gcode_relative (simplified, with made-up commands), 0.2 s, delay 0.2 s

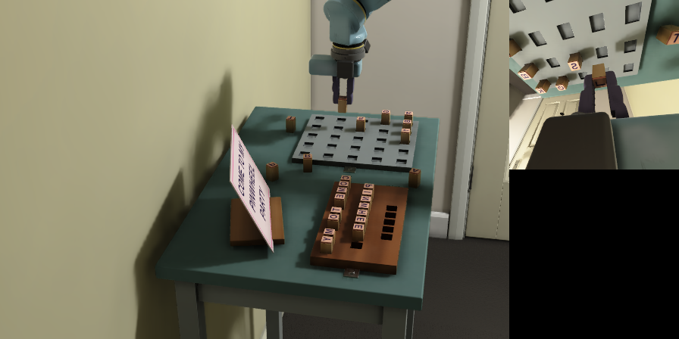R 616 -170 900, 0 0 -100, 100 1 0, 16. Camera 405 1307 1516, 24 -85 -47, -97 -25 -4

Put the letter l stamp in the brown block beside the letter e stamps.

G91 G1 X-9.1 Y44.7 Z-0.1 A0.0 B0.0 C0.0 S6.3
